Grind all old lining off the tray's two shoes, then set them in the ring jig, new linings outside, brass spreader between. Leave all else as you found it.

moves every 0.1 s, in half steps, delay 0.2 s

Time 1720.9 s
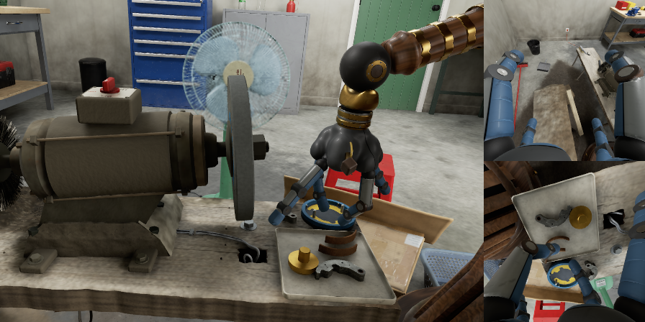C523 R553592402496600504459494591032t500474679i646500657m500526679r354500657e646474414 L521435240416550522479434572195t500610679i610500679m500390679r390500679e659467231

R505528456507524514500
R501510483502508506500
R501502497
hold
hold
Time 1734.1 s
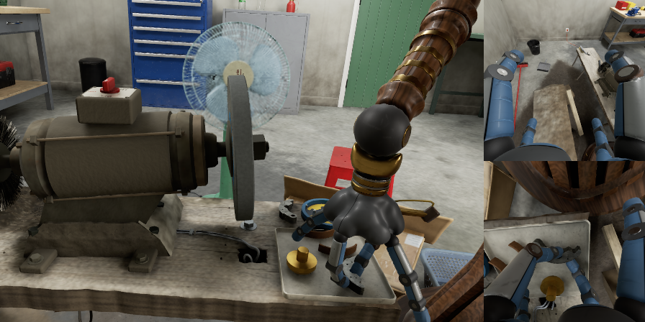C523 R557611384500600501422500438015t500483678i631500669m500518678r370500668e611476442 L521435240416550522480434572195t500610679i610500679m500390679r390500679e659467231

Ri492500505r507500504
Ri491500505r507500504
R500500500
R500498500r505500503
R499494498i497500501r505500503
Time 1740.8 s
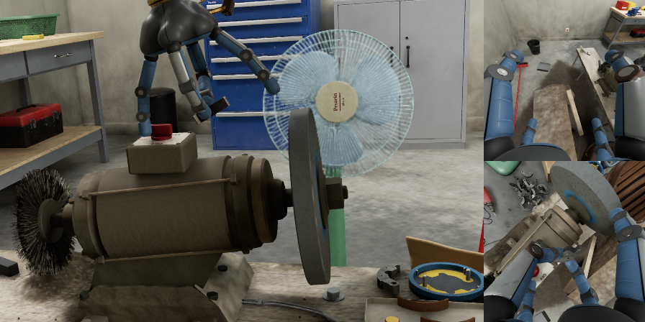C515 R483539489526596496484500401010t500486677i616500677m500516677r386500678e563452516 L499449301423550540497434575195t500610679i610500679m500390679r390500679e632482260

R518494550
R514504538
hold
hold
R498500496
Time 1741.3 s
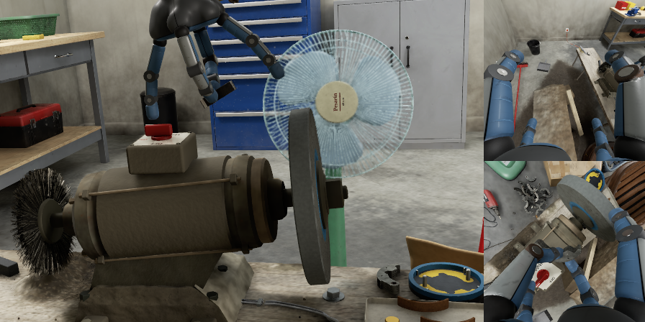C515 R486536498526597495484500401010t500486677i616500677m500516677r385500677e567450520 L499449301423550540497434575195t500610679i610500679m500390679r390500679e632482260

hold
hold
hold
R500498497
hold
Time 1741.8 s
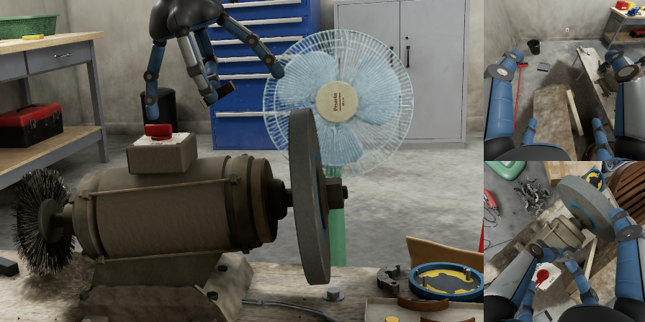C515 R486536497526597496484500401010t500486677i616500677m500516677r385500677e567450520 L499449301423550540497434575195t500610679i610500679m500390679r390500679e632482260

R499500499
hold
hold
hold
hold
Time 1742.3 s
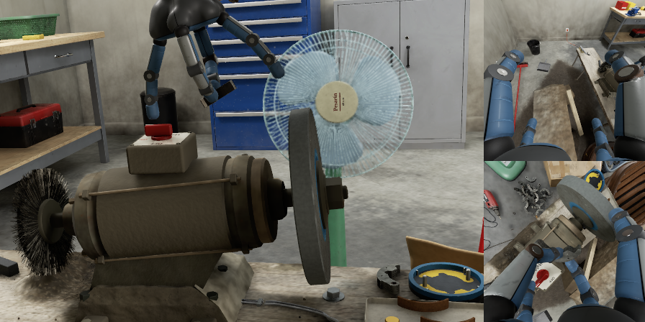C515 R486536497526596496484500401010t500486677i616500677m500516677r385500677e567449520 L499449301423550540497434575195t500610679i610500679m500390679r390500679e632482260

hold
hold
hold
hold
hold
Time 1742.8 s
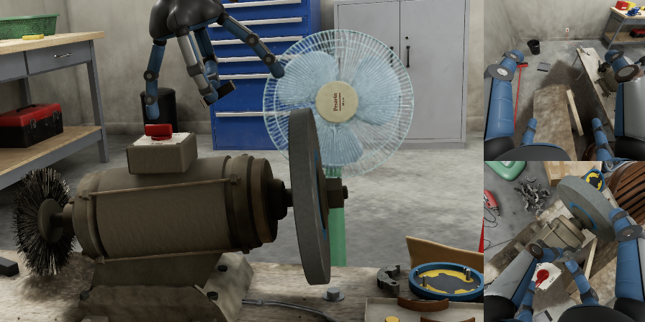C515 R486536497526597496484500401010t500486677i616500677m500516677r385500677e567449520 L499449301423550540497434575195t500610679i610500679m500390679r390500679e632482260

hold
R500518497
R498532496
R494530492t500518488m498477485
R487518488
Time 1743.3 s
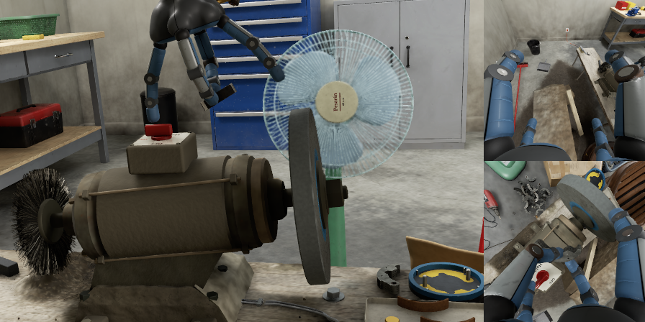C515 R486539497526596496484500401010t500486677i616500677m500516677r385500677e567451519 L499449301423550540497434575195t500610679i610500679m500390679r390500679e632482260

R484510482
R484504476
R489500471
R495500465
R499500463
